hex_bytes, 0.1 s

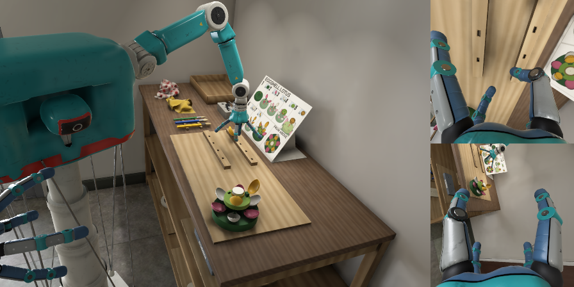R -206 340 323, 63 24 74, 76 -37 -53, 126, tips 0 -73 123, 72 0 123, 0 72 123, -72 0 123. L 147 641 1166, 6 100 -2, 26 0 97, 39, tips 0 26 123, 96 0 109, 0 -26 123, -95 0 109. Base. Camera 769, 4 51 86, 100 -8 0

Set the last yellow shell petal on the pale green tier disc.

80080080080080080000080080080080080080080080080080080080081696D8407DE7D869AB0E800800800800800800800800800800800800800800800
